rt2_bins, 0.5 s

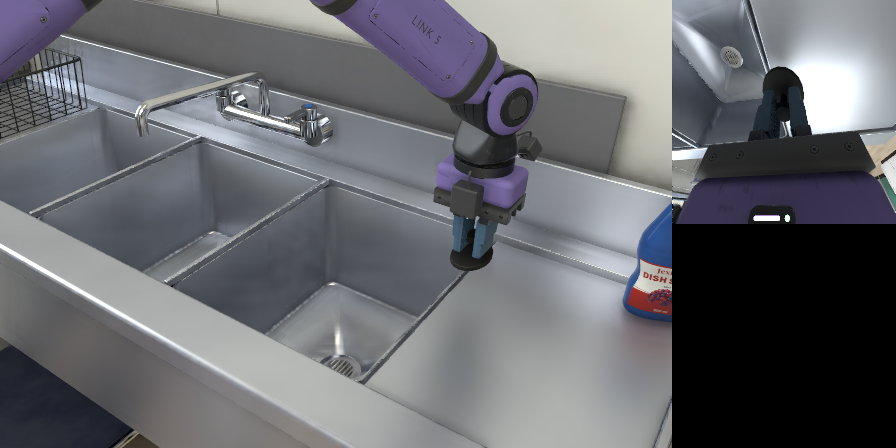R 908 -377 993, 0 0 -100, 0 -100 0, 15. Camera 249 -634 1433, 70 49 -52, 58 -81 0

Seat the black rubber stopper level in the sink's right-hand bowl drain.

0 111 212 128 128 128 128 255
